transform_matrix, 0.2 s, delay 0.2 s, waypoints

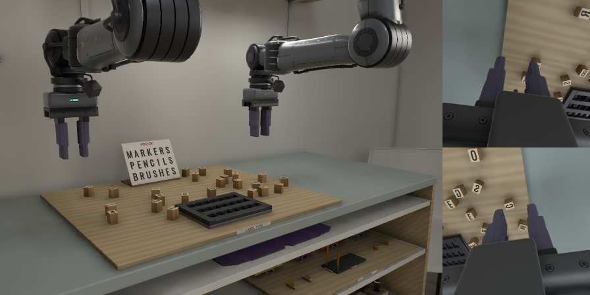R 350 -260 145, 0 0 -100, 0 -100 0, 29. L 350 260 144, 0 0 -100, 0 -100 0, 30. Base. Camera -478 503 296, 79 -59 -17, -60 -80 0
right matrix: 1.000 0.000 0.001 0.350 0.000 -1.000 0.000 -0.260 0.001 0.000 -1.000 0.145; gripper: 0.029
left matrix: 1.000 0.001 -0.002 0.350 0.001 -1.000 0.001 0.260 -0.002 -0.001 -1.000 0.144; gripper: 0.030
base: 0.000 0.000 0.000

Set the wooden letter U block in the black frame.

right matrix: 0.998 -0.061 0.001 0.342 -0.061 -0.998 0.000 -0.256 0.001 0.000 -1.000 0.138
left matrix: 1.000 0.000 0.000 0.345 0.000 -1.000 0.000 0.252 0.000 0.000 -1.000 0.137
base: 0.000 0.000 0.001
